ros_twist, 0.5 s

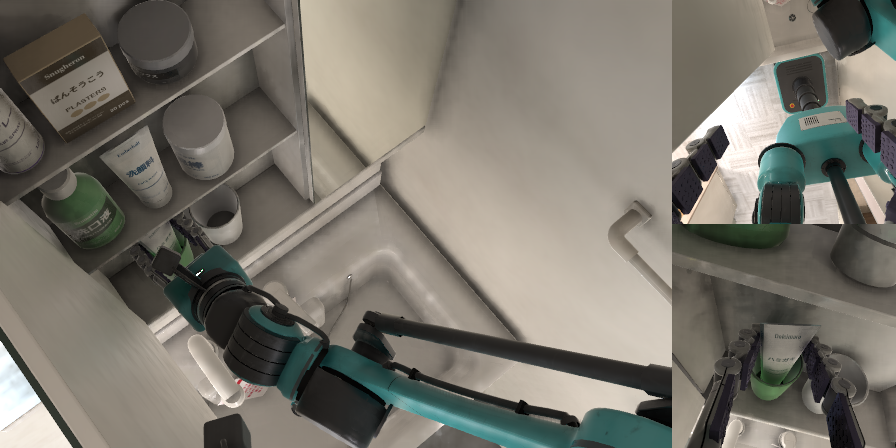R 741 43 1314, 87 8 -49, 9 -100 0, 43. L 351 101 1569, 0 0 -100, 0 -100 0, 116. Camera 370 47 2156, 27 -21 -94, -62 -79 0

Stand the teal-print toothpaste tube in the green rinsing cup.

right_twist: {linear: {x: 0.007, y: 0.001, z: -0.027}, angular: {x: 0.00, y: 0.08, z: 0.01}}
right_gripper: {position: 0.034}
left_twist: {linear: {x: 0.000, y: 0.000, z: 0.000}, angular: {x: 0.00, y: 0.00, z: 0.00}}
left_gripper: {position: 0.116}
